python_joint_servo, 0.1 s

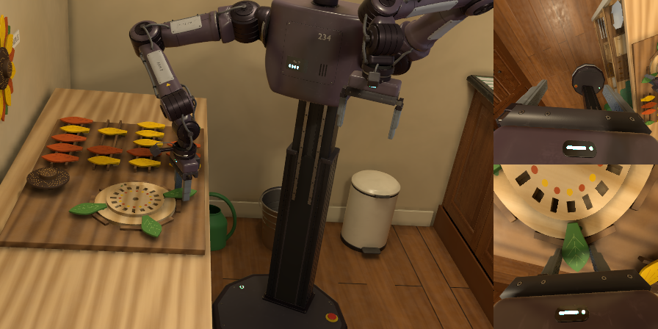R joints 58 64 -88 112 -69 -23 -5, 359 -268 43, 0 0 -100, -67 -75 0, 52. L joints -26 144 43 106 -77 44 144, 454 235 422, 0 0 -100, 0 -100 0, 110. Torso joints 860. Base. Camera 1788 412 980, -84 -29 -46, -37 92 10
right.servo_j([1.016, 1.119, -1.539, 1.957, -1.209, -0.394, -0.079])
right.gripper.move(0.052)
left.servo_j([-0.462, 2.505, 0.748, 1.848, -1.340, 0.776, 2.508])
left.gripper.move(0.110)
torso.move(0.860)
base.move(0.000, 0.000, 0.000)

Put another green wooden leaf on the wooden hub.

right.servo_j([1.035, 1.126, -1.514, 1.928, -1.247, -0.277, -0.104])
right.gripper.move(0.042)
left.servo_j([-0.461, 2.505, 0.748, 1.849, -1.340, 0.776, 2.507])
